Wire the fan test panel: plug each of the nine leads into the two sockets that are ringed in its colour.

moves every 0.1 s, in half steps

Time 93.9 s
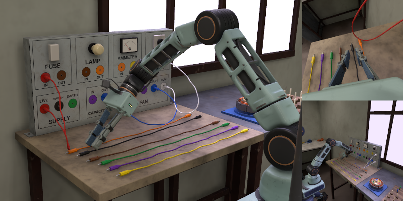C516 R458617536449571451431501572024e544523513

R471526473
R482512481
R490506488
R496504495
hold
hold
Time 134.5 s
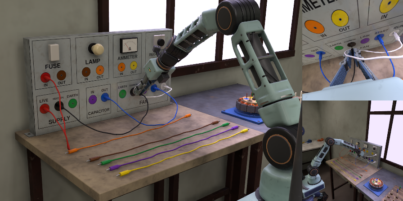C516 R492598626453570554576501565011e558516514

R521494466497510497500
R515492466492522494500
R503488470489530493500
R499490475489534493500
R496490480489534493500
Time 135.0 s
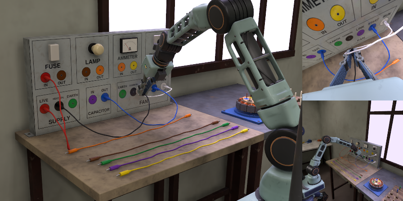C516 R494595618467575557587501549011e550514502

R495488483488534493500
R493488483488534495500
R493490483488534495500
R493490483488534495500e445534485
R492490486488534495500
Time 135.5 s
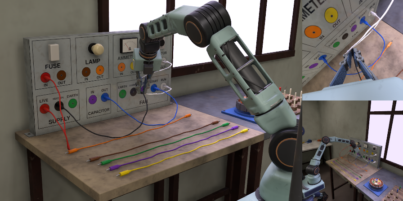C516 R492592613491583554599501516011e535520495

R490490486489532497500
R492490486487532500500
R492490486488532502500
R495492489488530502500
R495494491490524501500
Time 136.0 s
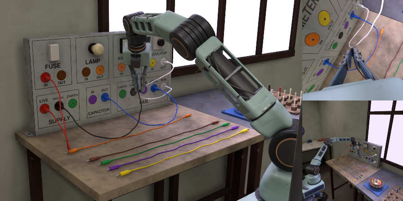C516 R490589609506589545599501486011e527529499

R498496492494516500500
R499498496498508499500
hold
hold
hold
hold
